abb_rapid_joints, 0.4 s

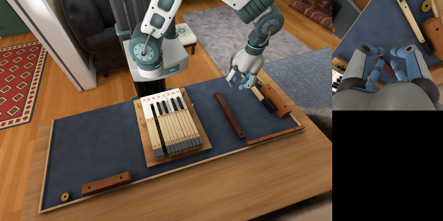R joints 5 -72 22 107 0 51 64, 371 334 104, 0 -1 -100, 100 6 0, 28, tips 0 -24 158, 24 0 157, 0 24 157, -24 0 158. Torso joints 538. Base. Camera 751 -75 621, -55 11 -83, 29 96 -6
MoveAbsJ [4.5,-71.8,22.5,106.8,0.1,51.1,63.9], vmax, fine, tool0;
g_MoveTo 28.3;
Set_thumb [0.0,-23.7,157.6];
Set_index [23.8,0.0,157.5];
Set_middle [0.0,23.6,157.2];
Set_ring [-24.3,0.0,157.5];
Set_torso [538.4];
Set_base [0.0,0.0,0.0];

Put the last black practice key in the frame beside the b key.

MoveAbsJ [-5.3,-67.3,32.1,93.7,-0.3,53.9,39.4], vmax, fine, tool0;
g_MoveTo 29.0;
Set_index [24.1,0.0,157.0];
Set_middle [0.0,24.3,157.1];
Set_ring [-24.5,0.0,157.2];
